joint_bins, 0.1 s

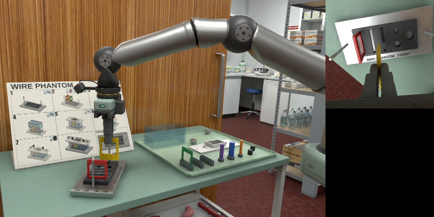R joints 12 59 0 50 0 71 6, 720 -150 995, -1 0 -100, -31 -95 0, 4. Torso joints 589. Base. Camera 739 643 1242, -21 -96 -19, -98 21 4

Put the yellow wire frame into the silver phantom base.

127 137 129 116 127 131 125 0 128 128 128 128
